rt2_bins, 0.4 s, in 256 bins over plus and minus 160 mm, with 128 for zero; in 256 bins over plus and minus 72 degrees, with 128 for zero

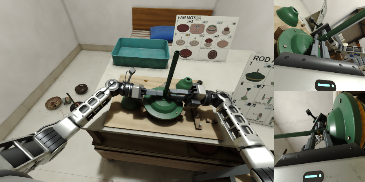R 453 -91 130, -2 100 3, 9 3 -100, 28. L 451 -42 132, 7 -99 -8, -76 -10 64, 9. Base. Head 8 49. Camera 117 11 513, 65 10 -75, 15 -99 0

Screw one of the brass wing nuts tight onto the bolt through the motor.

0 128 128 128 128 128 128 255 128 128 128 128 129 128 255 128 128 128 128 128
